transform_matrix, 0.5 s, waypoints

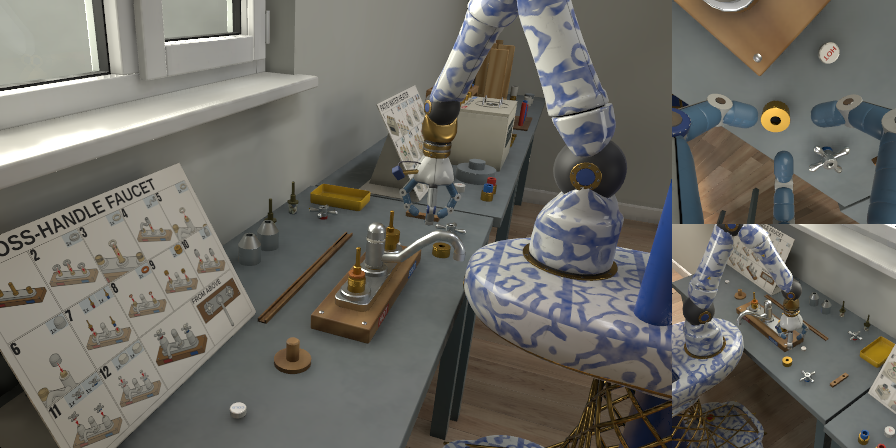R 354 -169 89, 1 0 -100, 25 -97 0, 48, tips 0 -32 133, 28 16 133, -28 16 133. Base. Camera 127 1008 556, 33 -86 -38, -93 -37 5
matrix: 0.968 0.251 0.008 0.354 0.251 -0.968 0.001 -0.169 0.008 0.001 -1.000 0.089; gripper: 0.048; thumb: 0.000 -0.032 0.133; index: 0.028 0.016 0.133; middle: -0.028 0.016 0.133
base: 0.000 0.000 0.000

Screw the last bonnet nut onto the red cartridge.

matrix: 0.773 0.634 0.005 0.319 0.635 -0.773 -0.003 -0.188 0.002 0.005 -1.000 0.044; gripper: 0.049; thumb: 0.000 -0.031 0.132; index: 0.029 0.016 0.133; middle: -0.028 0.016 0.132
